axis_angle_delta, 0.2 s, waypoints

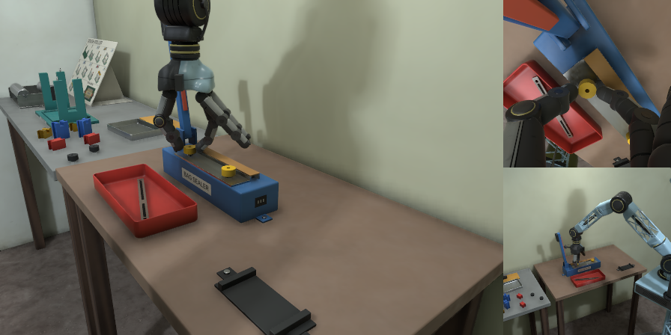R 756 196 99, 0 0 -100, 52 -85 0, 25, tips 0 -25 176, 30 120 161, 0 24 178, -30 124 157. Camera 171 -388 355, 76 54 -36, 58 -81 1

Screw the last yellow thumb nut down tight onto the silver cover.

position: 0.0 0.2 -0.1; rotation: 0.00 0.00 -1.00 8.5; gripper: 1.0; thumb: 0.0 0.5 -0.2; index: 0.0 0.3 -0.3; middle: 0.0 -0.9 -0.3; ring: 0.0 -0.2 0.1
